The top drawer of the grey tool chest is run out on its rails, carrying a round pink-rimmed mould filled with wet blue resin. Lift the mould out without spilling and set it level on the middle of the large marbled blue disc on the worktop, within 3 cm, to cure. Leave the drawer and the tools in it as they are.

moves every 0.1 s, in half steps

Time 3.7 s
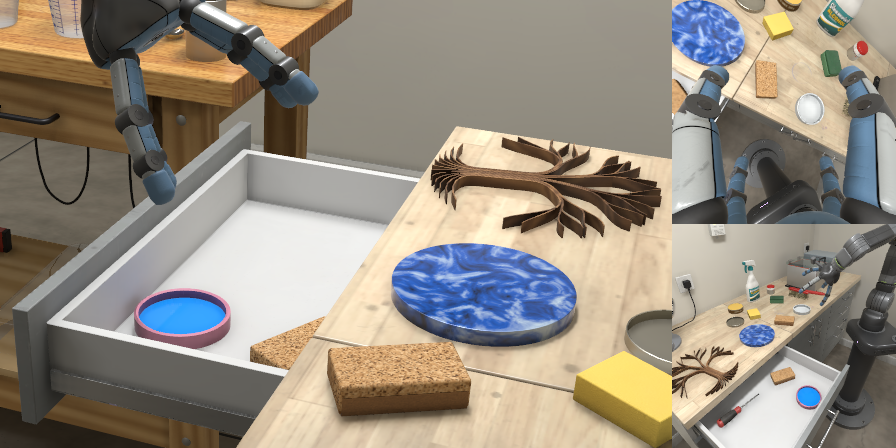C525 R485576451560577478452513413150t500414647i586500647m500586647r414500647e396522389

hold
R499504506t500503501i495500502m500495502r505500502
R496508514t500515504i478500506m500478506r522500506
R493520535t500505501i493500502m500493502r507500502
R489530558502502501500t500514503i478500504m500478504r522500504
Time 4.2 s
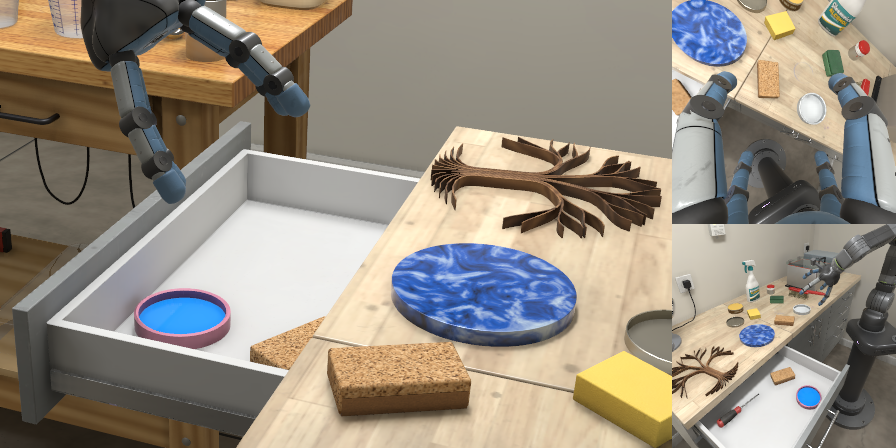C525 R485577453560577478452513413133t500424649i573500651m500573651r427500651e397522391

R485544584503504502500t500493497i510500496m500510496r490500496
R482552601508508502500t500503500i496500500m500496500r504500500
R484560611510510503500t500491497i515500495m500515495r485500495
R482562614512512503500
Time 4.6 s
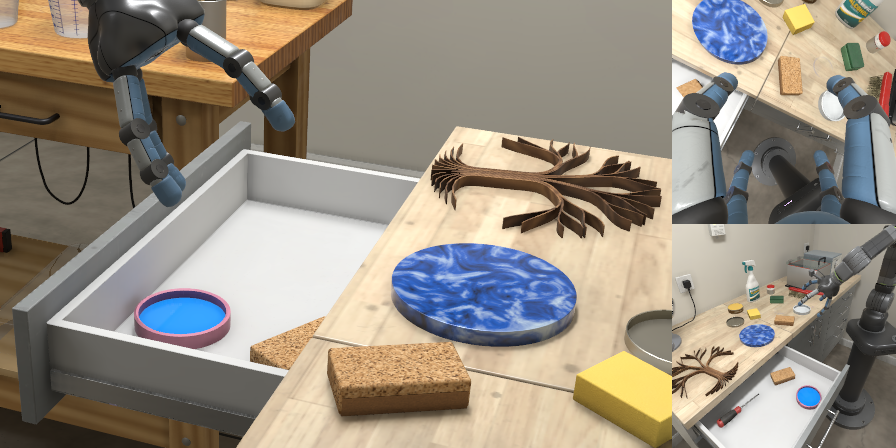C525 R482586469558579479448515416134t500423648i573500650m500573650r427500650e402523404

R484566614517512503500t500494498
R483568613525512501500
R485570609532512500500
R484570606538512499500
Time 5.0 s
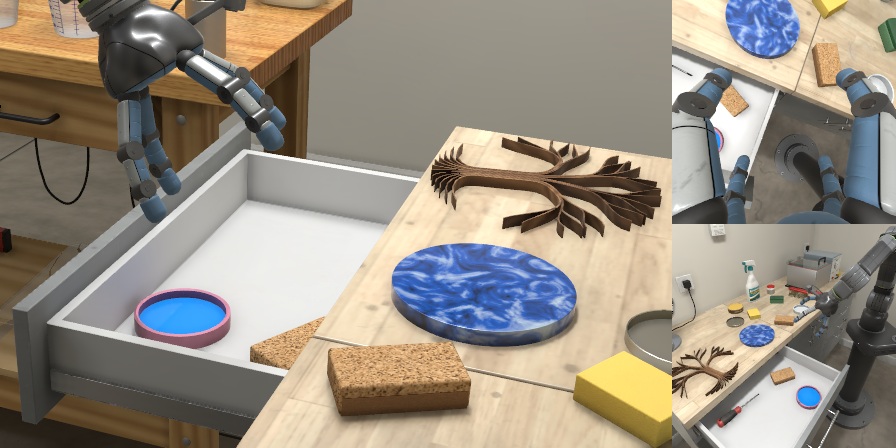C525 R479598489556582485442525423149t500417647i583500647m500583647r418500647e407526418

R487570601539512500500
R487568594540512503500
R489568586539512509500
R490568580537512517500
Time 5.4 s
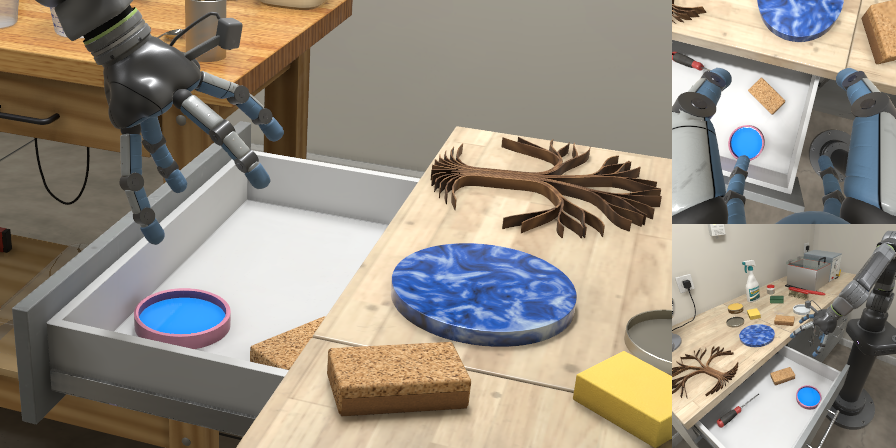C525 R477608505555584498437540434150t500417646i583500646m500583646r417500646e409529426

R492568577532512524500
R492568572526512531500
R492570569516514535500e558542548
R492574565507514539500e576554552
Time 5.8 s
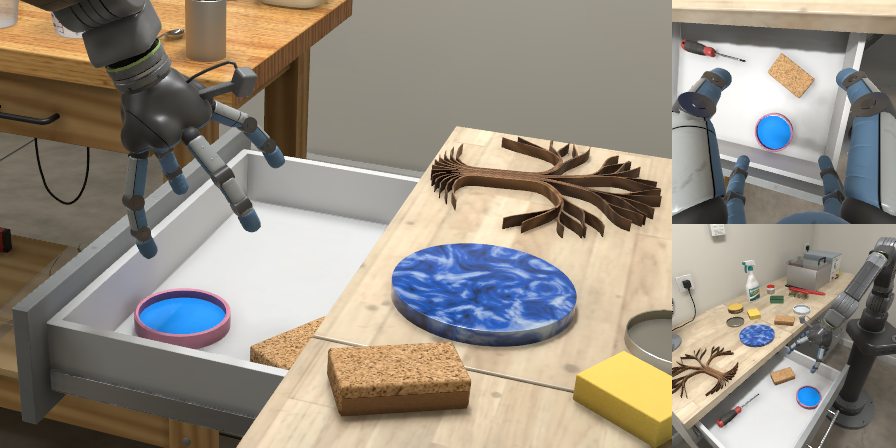C525 R475620518542590510426540446150t500417646i583500646m500583646r417500646e416535435

R492578560499514541500e589570554
R491582555495512541500e592584556
R490592552490510541500e595600556
R489602547488506540500e593616555
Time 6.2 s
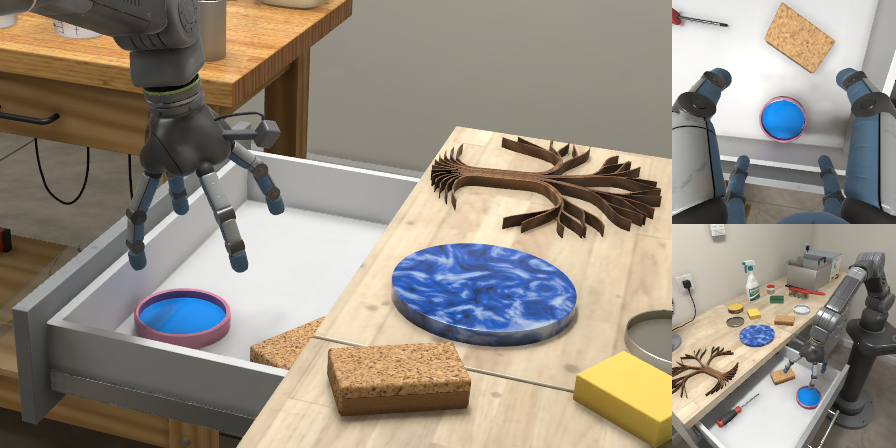C525 R473636530517598506413518454150t500417646i583500646m500583646r417500646e432549445

R488608537490504533500e582616546
R487606522493502524500e563600530
R487588511496502514500e545570515
R489562503499500506500e527542505
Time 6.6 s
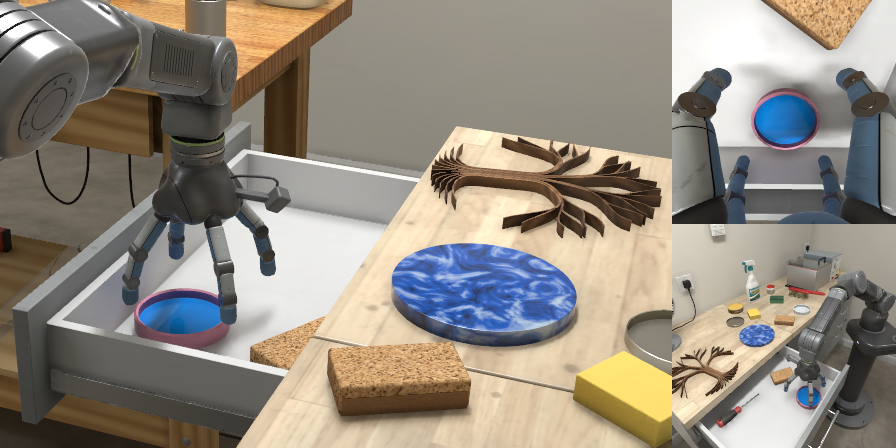C525 R470655535501600500411501455150t500417646i583500646m500583646r417500646e444567451

R493534500e516520500
R496516500
R500506500
hold
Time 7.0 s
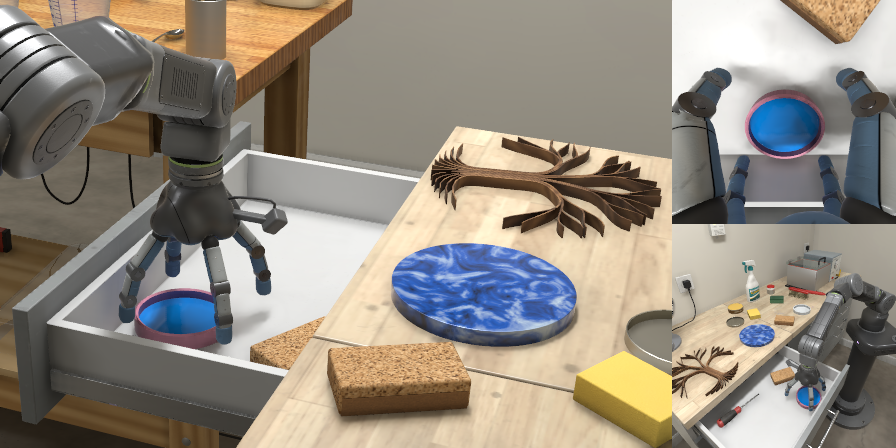C525 R469659535500600500411500455150t500417646i583500646m500583646r417500646e446569451

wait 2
R498502499
R497506501
R496508500e508508498
R496510500e511510497
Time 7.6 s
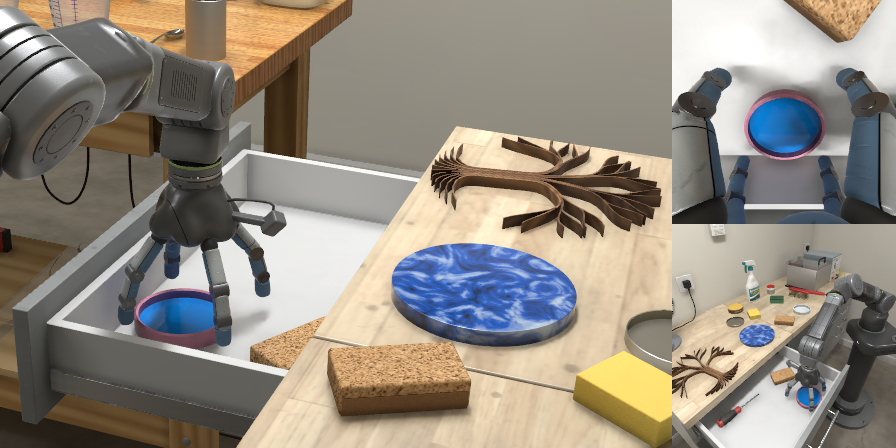C525 R469660535500600500411500454150t500417646i583500646m500583646r417500646e446570451

R497512498e511510497
R496512500
R498512499
R500512500
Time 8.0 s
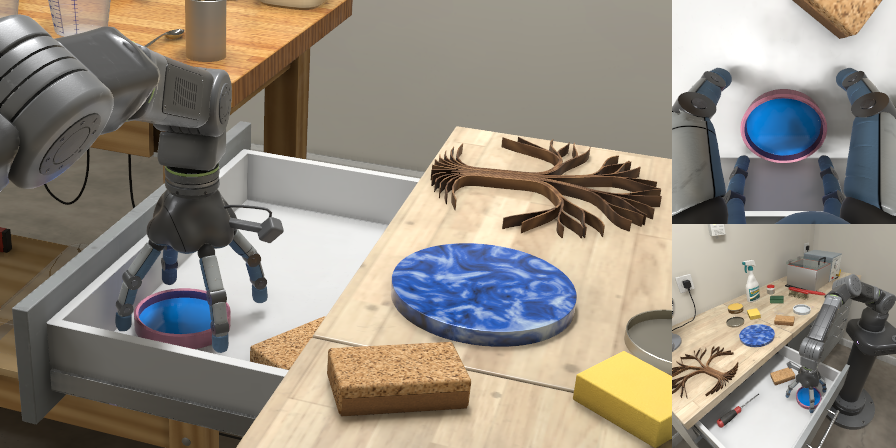C525 R468662535500600500411500455150t500417646i583500646m500583646r417500646e447571450

R500512500
R500512500t500501500i499500500m500499500r501500500
R499510502t500506500i495500500m500495500r505500500
R500508500
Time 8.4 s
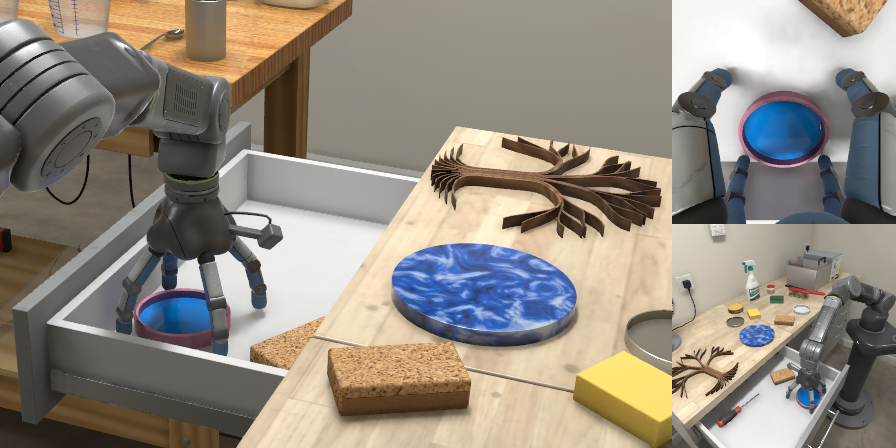C525 R468664535500600500411500454146t500419647i581500647m500581647r419500647e448572451

Ri495500500m500495500r505500500
Rt500503500i495500500m500495500r505500500
R500502500i495500500m500495500r505500500
Rt500502500i495500500m500495500r505500500
Rt500502500i495500500m500495500r505500500
Rt500503500i495500500m500495500r505500500
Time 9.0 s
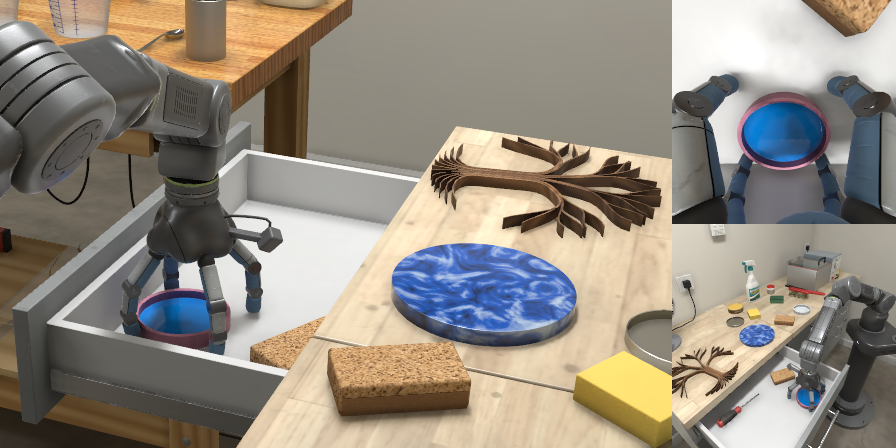C525 R468665535500600500411500455130t500426647i572500647m500572647r428500647e448572451

Rt500504500i495500500m500495500r505500500
Rt500504500i495500500m500499500r501500500
Rt500504500i495500500m500501500r499500500
Rt500504500i495500500
Rt500504500i495500500
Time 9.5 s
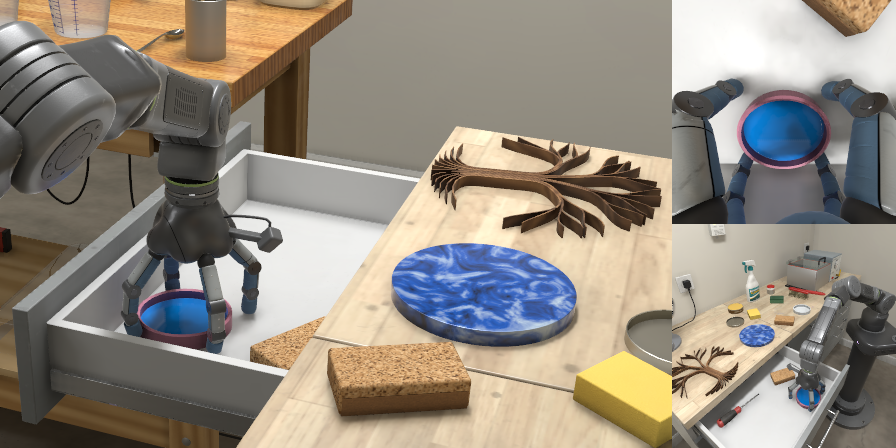C525 R468665535500600500411500455122t500432647i564500647m500570647r430499647e448572451

Rt500503500i495500500
Rt500503500i495500500
Rt500503500i495500500
Ri495500500
Rt500502500i495500500
Rt500502500i495500500
Rt500502500i495500500
Rt500502500i495500500
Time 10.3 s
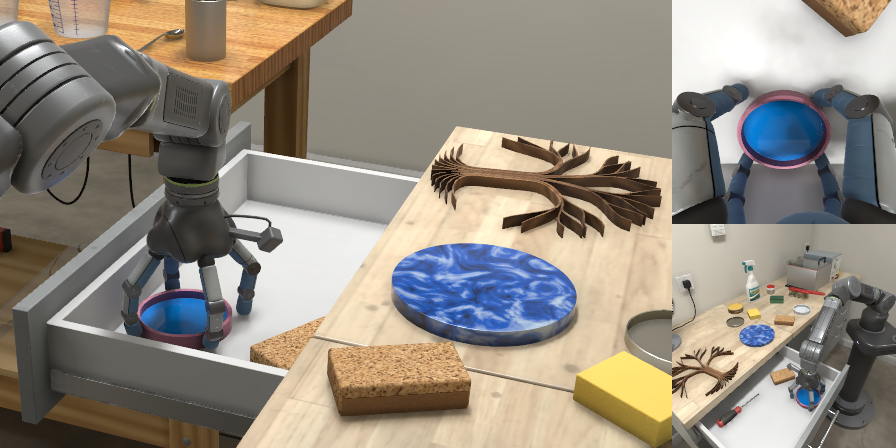C525 R468665535500600500411500455116t500438647i554500647m500570647r430500647e448572451

Rt500502500i499500500
Rt500502500i501500500
Rt500502500
hold
Rt500501500
Rt500501500
Rt500499500i496500500m500495501r505500501
Rt500500501i494500500m500494501r507500501
Rt500501500i495500500m500495500r501501500
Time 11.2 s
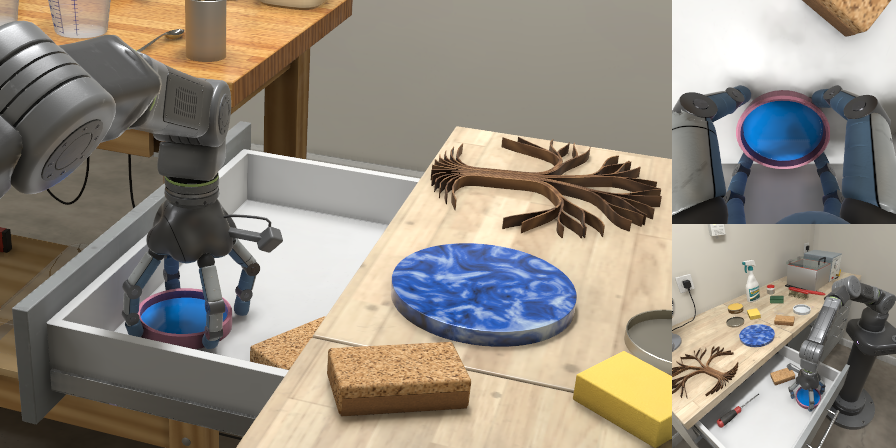C525 R468665535500600500411500455112t500441647i553500647m501568647r431499647e448572451

Ri501500500m499501500
Ri501501500
Ri501501500
Rt500501500
hold
Rm500501500
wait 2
Rt500498500i496500500m500497500r504500501
Rt500499500i494500500m500495501r506500501
hold
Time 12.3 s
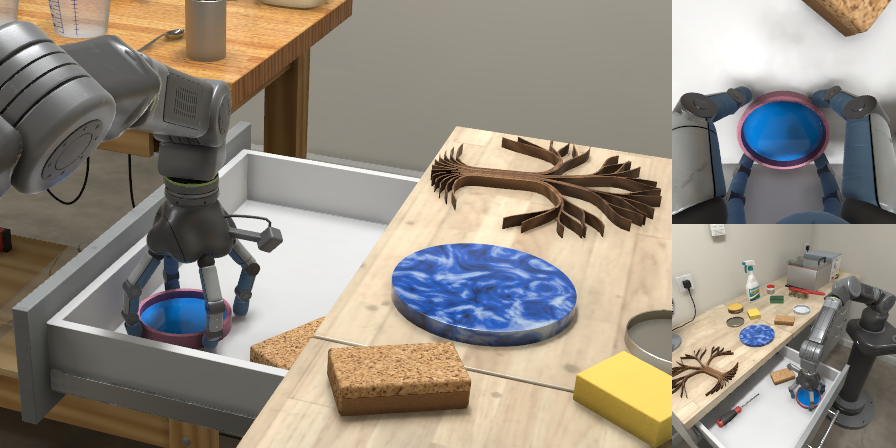C525 R468665535500600500411500455111t500442647i552500647m500569647r431500647e448572451

hold
Rm500496500
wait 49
R500496500
R503494499
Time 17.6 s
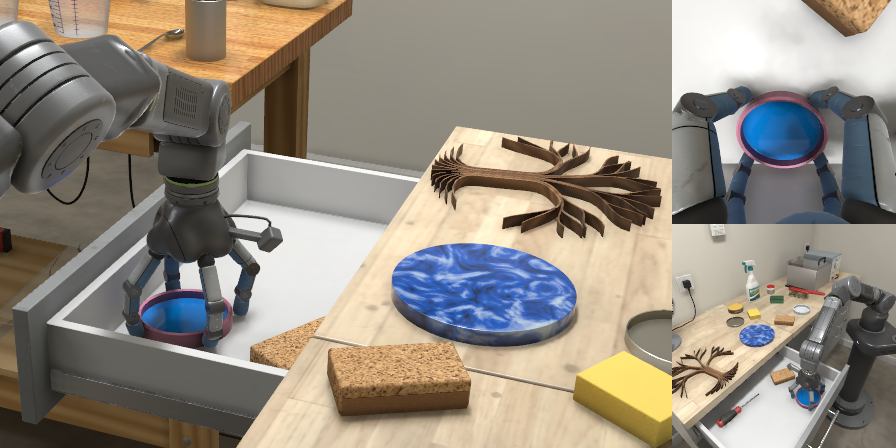C525 R468664535500600500411500455110t500442647i550499647m500568647r432499647e448572451

R503490499
R503488499
R502490501
hold
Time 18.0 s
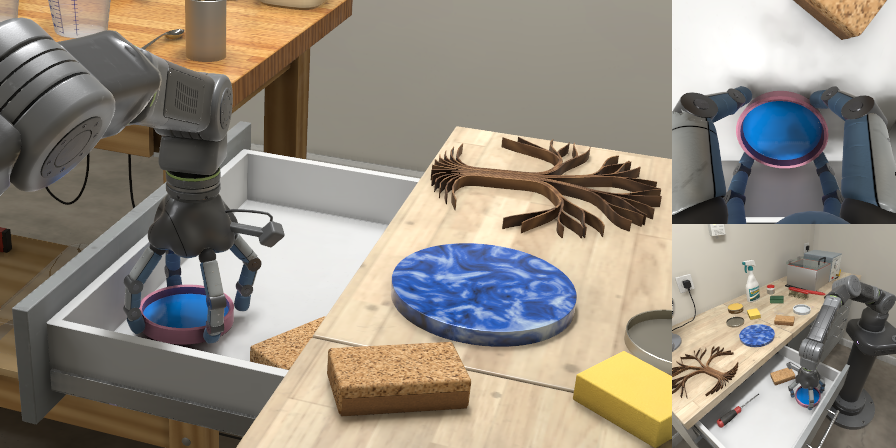C525 R469663535500600500411500455110t500442647i550499647m500568647r432499647e448572451

hold
R500498500
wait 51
R501492498
R501482498
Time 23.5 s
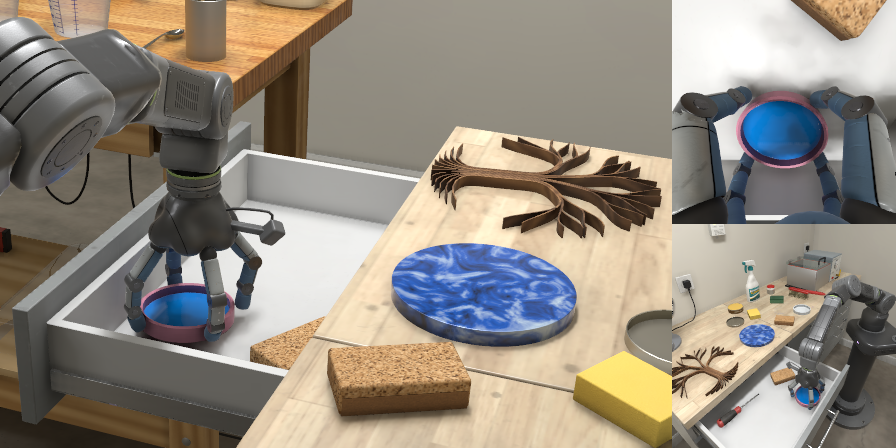C525 R469662535500600500411500455110t500442647i550499647m500568647r432499647e448572450

R504464498
R506446497
R512424491
R517408487e508472475
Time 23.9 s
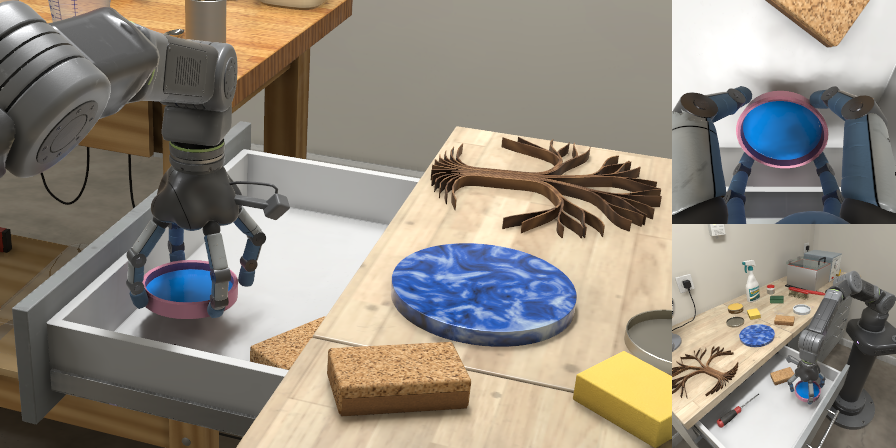C525 R470652534500600500411500454110t500442647i550499647m500568647r432499647e447568449

R527396478500502500500
R536392470500506500500
R547394460500512500500
R555402453500518500500
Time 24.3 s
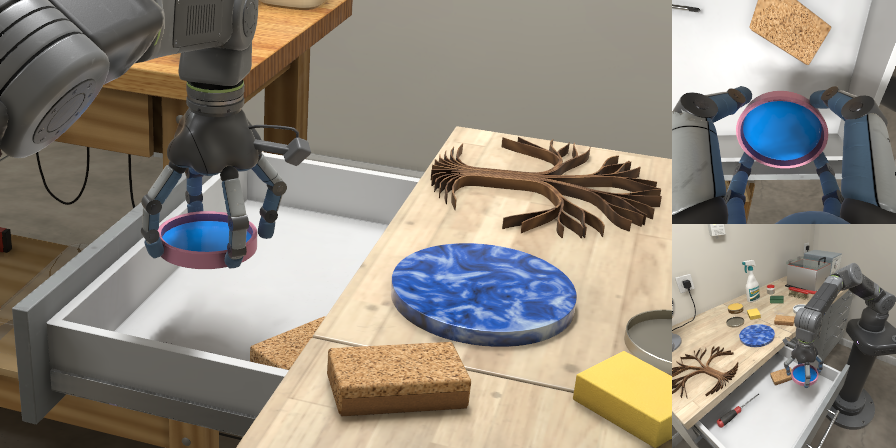C525 R477634528500600500409500458110t500442647i550499647m500568647r432499647e448562442

R566414443497524501500
R573424439497530501500e519482460
R582438435500534500500e524490459
R589448432500536500500
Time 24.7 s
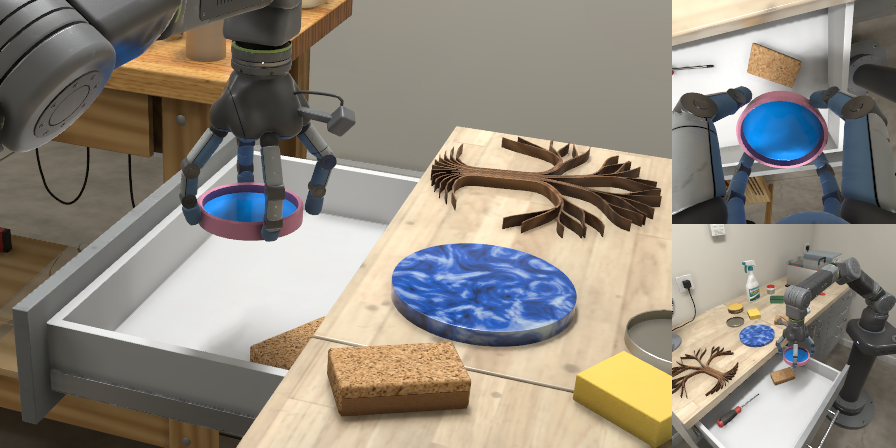C525 R490621518500600500403500476110t500442647i550499647m500568647r432499647e451557435

R594460430500536500500
R596468431500536500500
R599478430500536500500
R599486430500534500500
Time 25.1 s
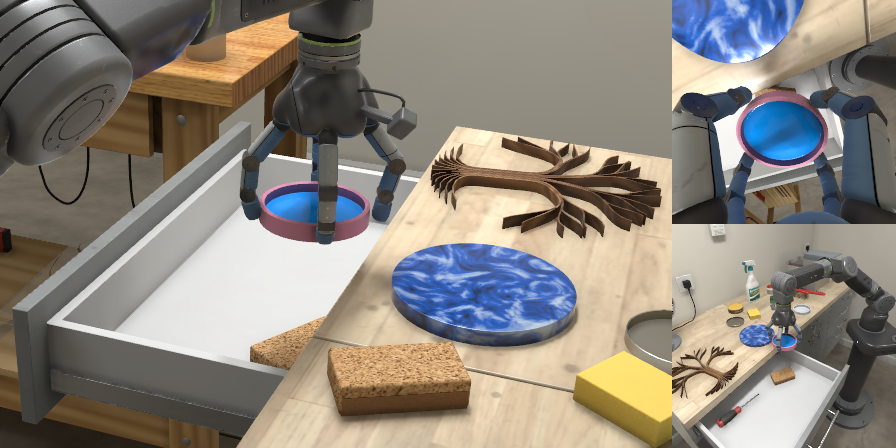C525 R506615505500600500400500497110t500442647i550499647m500568647r432499647e455558430

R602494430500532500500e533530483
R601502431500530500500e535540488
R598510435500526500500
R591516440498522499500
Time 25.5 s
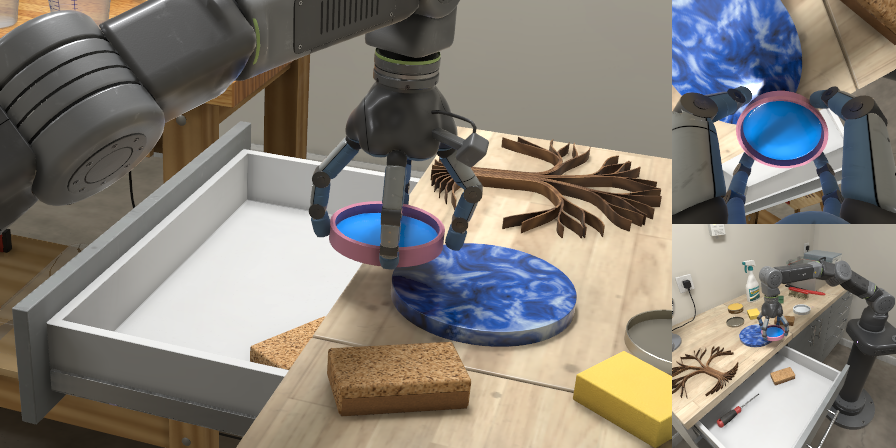C525 R524616493500600500401500515110t500442647i550499647m500568647r432499647e460564427

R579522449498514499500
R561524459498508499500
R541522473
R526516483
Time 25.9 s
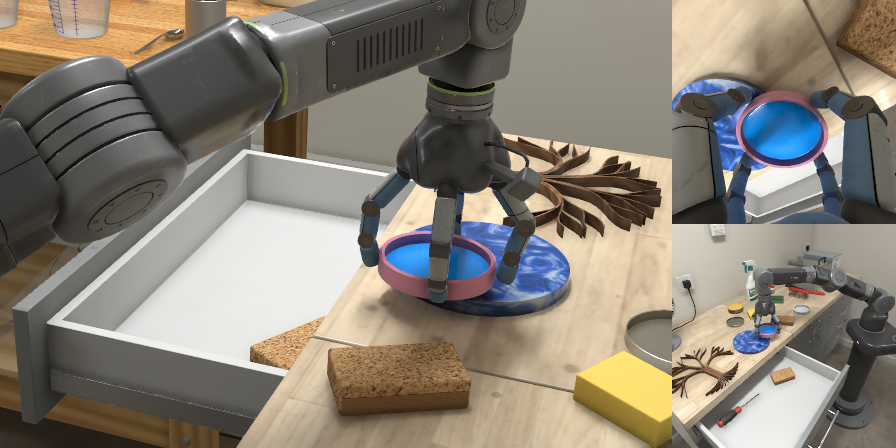C525 R534620486500600500402500520110t500442647i550499647m500568647r432499647e464571429

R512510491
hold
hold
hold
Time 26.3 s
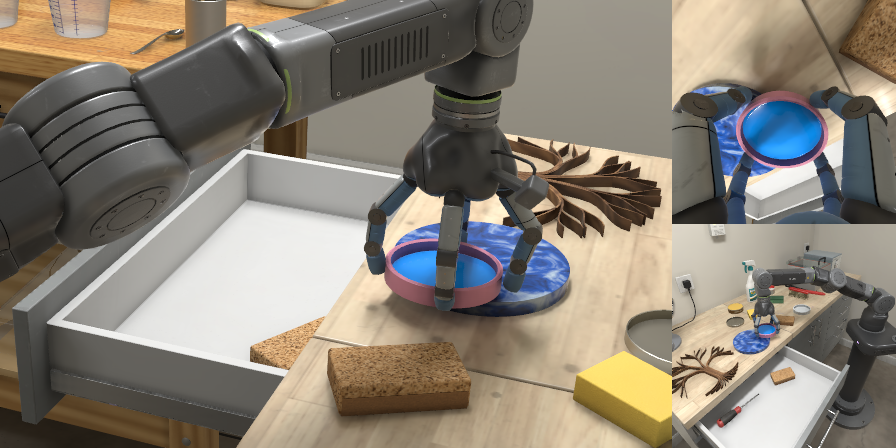C525 R535621486500600499402500520110t500442647i550499647m500568647r432499647e465573429

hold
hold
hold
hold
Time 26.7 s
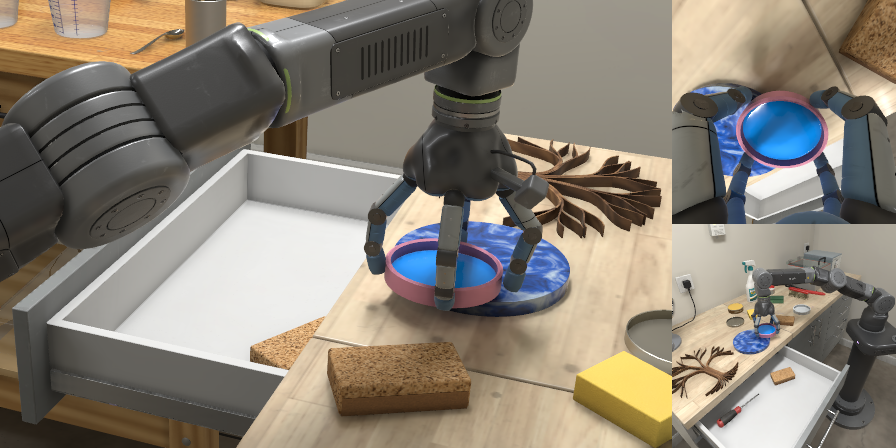C525 R535621486500600499402500520110t500442647i550499647m500568647r432499647e465572429

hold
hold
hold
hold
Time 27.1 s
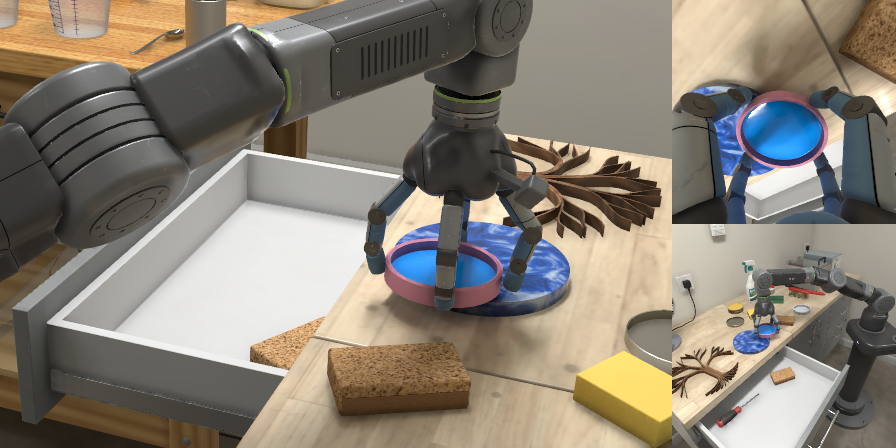C525 R535621486500600499402500520110t500442647i550499647m500568647r432499647e465572429

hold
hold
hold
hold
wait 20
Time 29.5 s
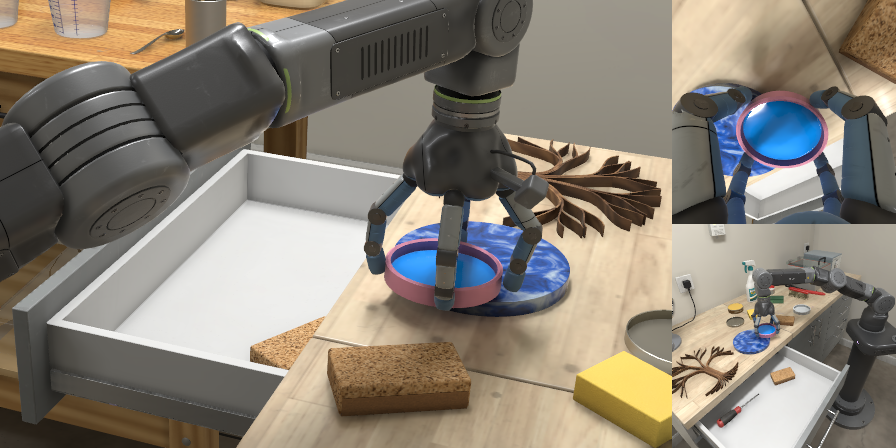C525 R535621486500600499402500520110t500442647i550499647m500568647r432499647e465572429

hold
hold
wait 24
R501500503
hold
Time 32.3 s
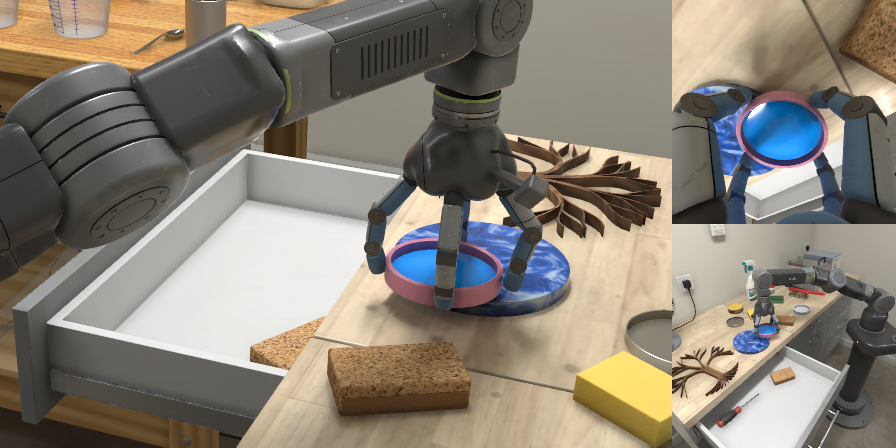C525 R535621486500600499402500520110t500442647i550499647m500568647r432499647e465573429

R500498504
R500498504501498498500
R499498509
R498498511503498499500
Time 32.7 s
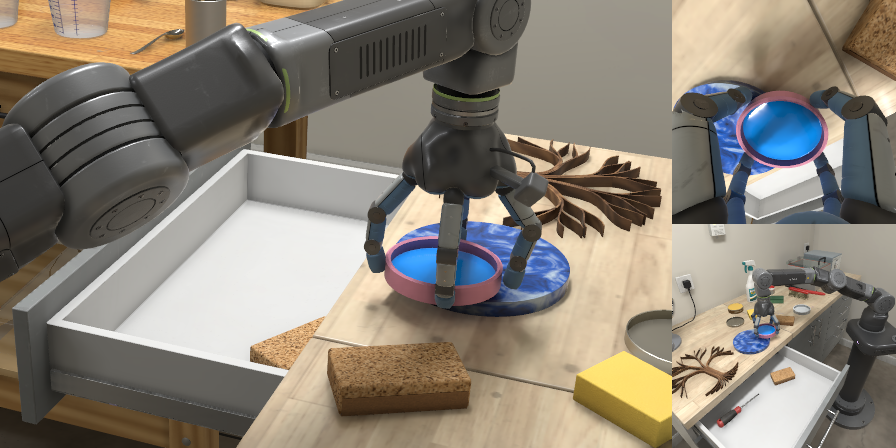C525 R535621487501600500402501519110t500442647i550499647m500568647r432499647e464573430

R498498515503498499500
R497500517504496498500
R498500520
R501500519502496497500
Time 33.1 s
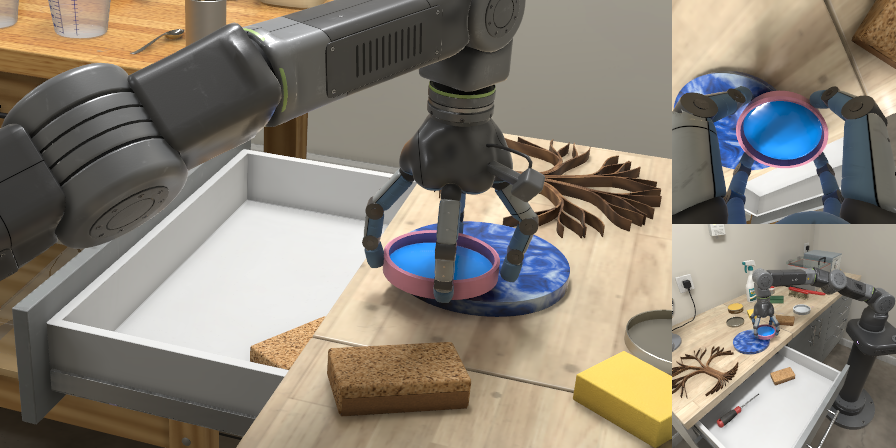C525 R535621490502600502401502517110t500442647i550499647m500568647r432499647e464573431

R500502521502496497500
R499502518
R500502516502496497500
R499502513
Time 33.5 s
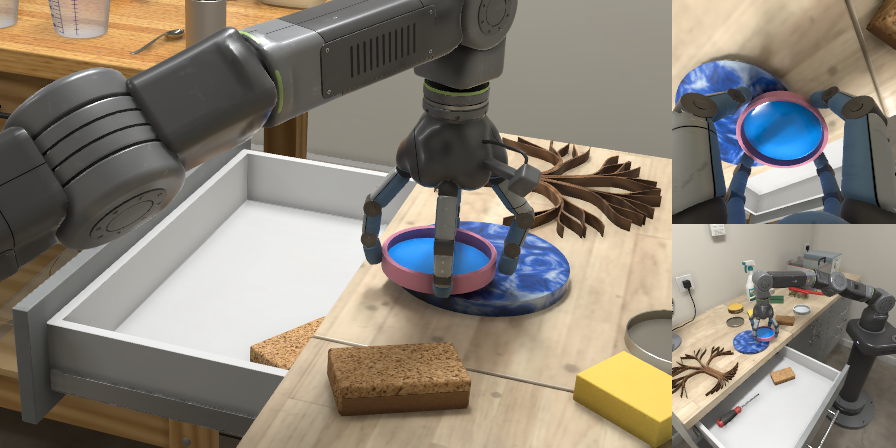C525 R535621493504600503401503515110t500442647i550499647m500568647r432499647e463575433

R501500510
R499500509
hold
R500500504503498499500
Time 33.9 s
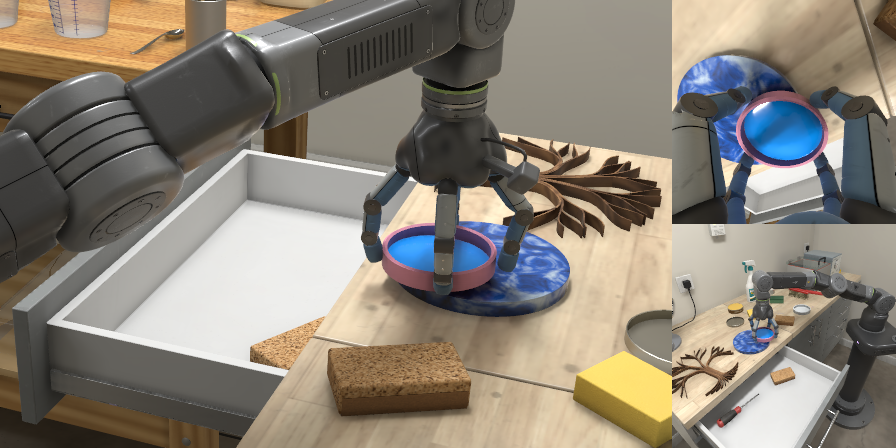C525 R535621494504600503401504515110t500442647i550499647m500568647r432499647e463576435

hold
hold
R499500502500500500500
hold
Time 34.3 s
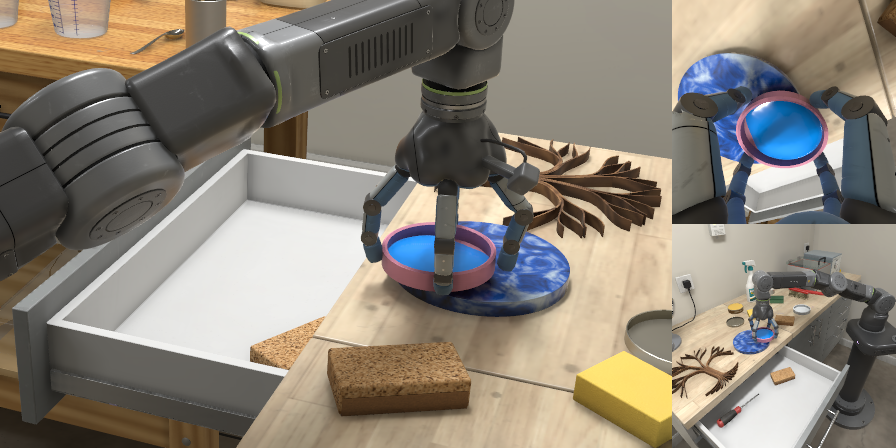C525 R535621495505600504401504514110t500442647i550499647m500568647r432499647e463575434

hold
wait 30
R500504500
R500508500
R501510498
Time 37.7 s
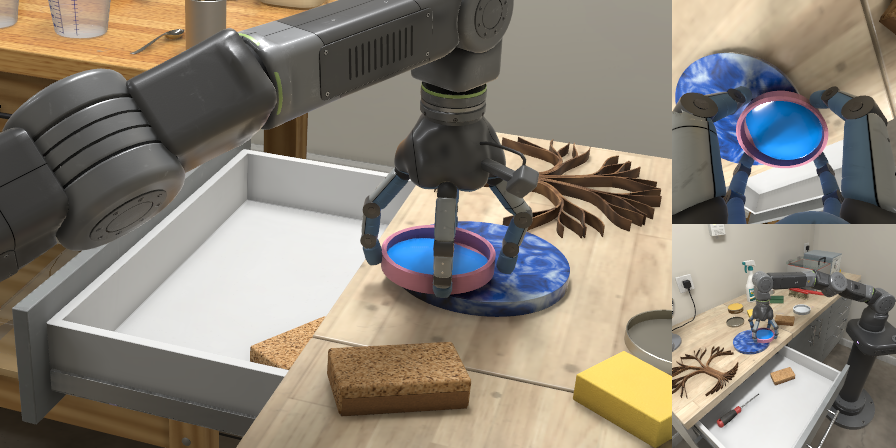C525 R535622495505600504401504514110t500442647i550499647m500568647r432499647e463575434

R501508498
R501508498
R500508500
R500508500
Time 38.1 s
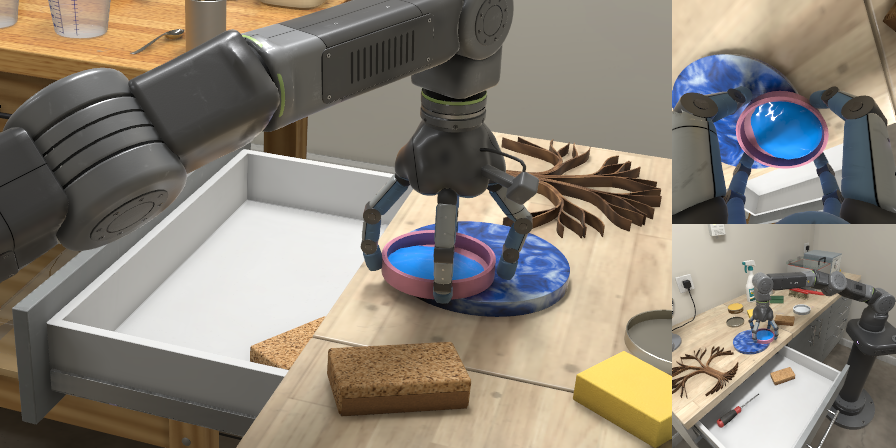C525 R535624495505600504401504514110t500442647i550499647m500568647r432499647e464575433

R499510502
R500510500
R500510500
R500498500
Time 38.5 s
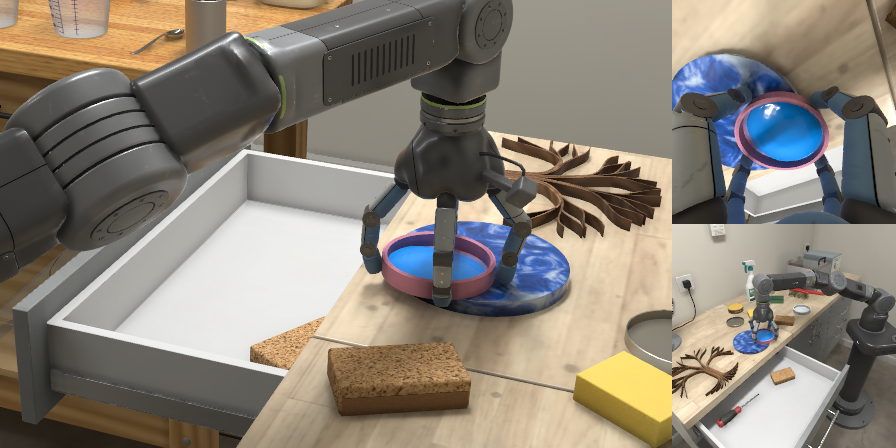C525 R535624495504600504401504514109t500442647i550499647m500567647r431499647e464575432

hold
hold
hold
hold
